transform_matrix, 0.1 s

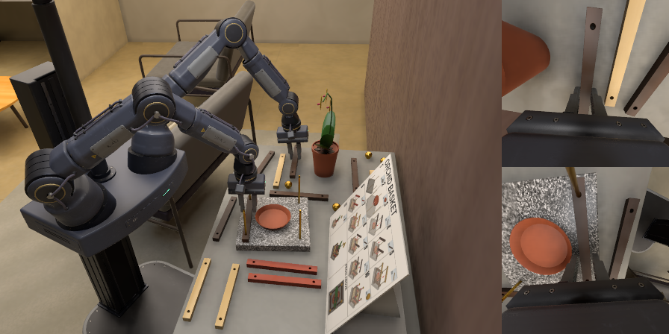R 405 179 53, 0 -1 -100, -90 -43 0, 27. L 398 539 26, 10 4 -99, -93 -34 -11, 19. Base. Camera 955 -640 937, -44 68 -59, 86 50 -6
right matrix: 0.434 -0.901 0.003 0.405 -0.901 -0.434 -0.015 0.179 0.015 0.003 -1.000 0.053; gripper: 0.027
left matrix: 0.346 -0.933 0.103 0.398 -0.938 -0.344 0.037 0.539 0.001 -0.109 -0.994 0.026; gripper: 0.019
base: 0.000 0.000 0.000

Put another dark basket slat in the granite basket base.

right matrix: 0.434 -0.901 0.003 0.406 -0.901 -0.434 -0.016 0.179 0.016 0.004 -1.000 0.094
left matrix: 0.346 -0.933 0.103 0.400 -0.938 -0.344 0.036 0.531 0.002 -0.109 -0.994 0.059; gripper: 0.000
